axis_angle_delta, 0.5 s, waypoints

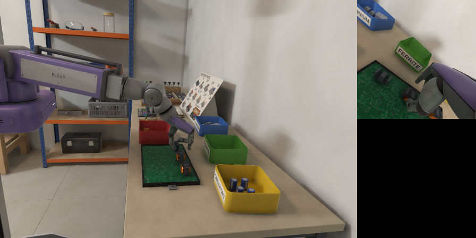R 635 -181 65, 0 1 -100, 99 -14 0, 24, tips 15 18 122, 15 77 123, 6 36 86, -8 32 78, -18 32 71. Base. Camera 372 -958 417, 28 92 -28, 96 -28 6

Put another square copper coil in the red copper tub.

position: -0.3 -0.9 -2.3; rotation: -0.35 0.15 0.93 1.5; gripper: 2.3; thumb: 0.0 0.0 0.0; index: 0.0 0.0 0.0; middle: 0.0 0.0 0.0; ring: 0.0 0.0 -0.1; little: 0.0 0.0 0.0
base: 0.0 0.0 0.0
